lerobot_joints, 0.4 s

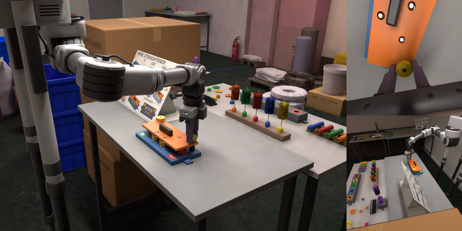R joints 98 91 -100 122 -95 81 -96, 562 -249 69, 0 0 -100, 87 50 0, 32. Torso joints 673. Base. Camera -27 -1035 550, 50 78 -38, 84 -55 0
{"j1.pos": 98.3, "j2.pos": 90.6, "j3.pos": -100.0, "j4.pos": 122.0, "j5.pos": -95.0, "j6.pos": 81.0, "j7.pos": -95.7, "grip.pos": 29, "t1.pos": 673.1, "forward.pos": 0.0, "left.pos": 0.0, "turn_left.pos": 0.0}

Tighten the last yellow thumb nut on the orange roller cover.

{"j1.pos": 98.6, "j2.pos": 87.3, "j3.pos": -99.1, "j4.pos": 121.9, "j5.pos": -97.4, "j6.pos": 83.6, "j7.pos": -43.3, "grip.pos": 0, "t1.pos": 679.7, "forward.pos": 0.1, "left.pos": 0.0, "turn_left.pos": 0.0}
